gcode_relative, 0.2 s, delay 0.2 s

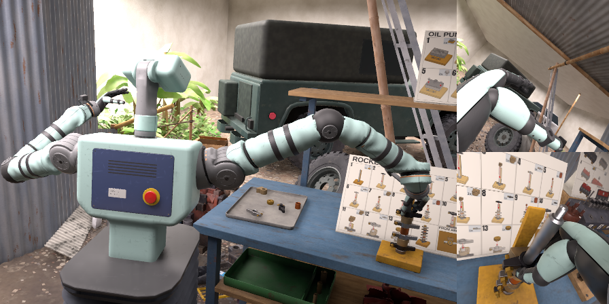R 205 -802 169, 32 20 -93, 51 -86 -1, 16, tips 12 19 104, 13 56 106, 6 38 53. L 482 253 430, 22 -97 15, -89 -26 -37, 81, tips 13 10 103, 18 -89 104, 3 -89 105. Base. Camera -983 -384 633, 96 13 -26, 15 -99 5

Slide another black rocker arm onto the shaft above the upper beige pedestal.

T1 G91 G1 X0.5 Y0.4 Z20.3 A0.0 B0.0 C0.0 S29.2
T1 M100 (thumb) -0.1 0.9 0.1
T1 M100 (index) -0.1 -0.7 0.1
T1 M100 (middle) -0.5 0.1 2.2
T2 G91 G1 X0.1 Y-0.4 Z0.0
